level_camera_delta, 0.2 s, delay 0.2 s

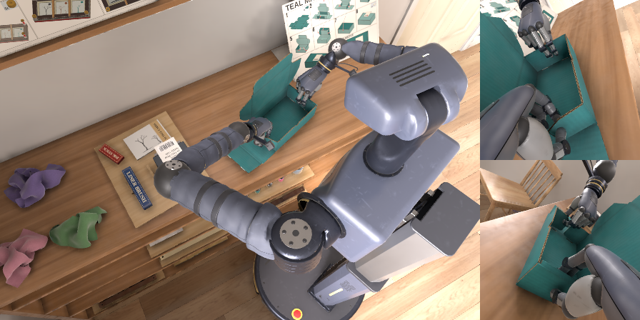R 230 1128 803, -17 98 -11, -75 -21 -63, 3, tips 15 38 122, 24 55 125, 7 57 125, -10 43 54, -22 42 51. L 77 1139 643, 15 99 0, -53 8 -85, 0, tips 17 -35 107, 20 -49 107, 6 -45 63, -10 -43 56, -22 -42 51. Base. Camera 1171, -1 90 44, 100 1 0

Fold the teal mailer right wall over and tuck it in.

R499524497507499487497t504524490i496486494m498487493r500500502l501500500 L501505499499501499500t499488494i503513490m500500500r500500500l500500500 B500500500
